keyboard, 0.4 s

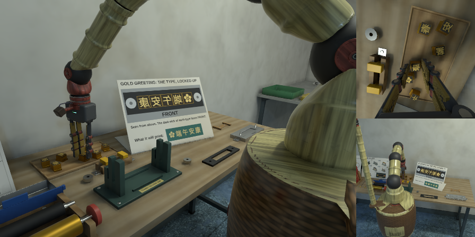R -311 390 786, 0 100 0, -90 0 43, 34. Base. Camera 1229, 2 30 95, 100 -6 0

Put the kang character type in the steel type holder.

> x18
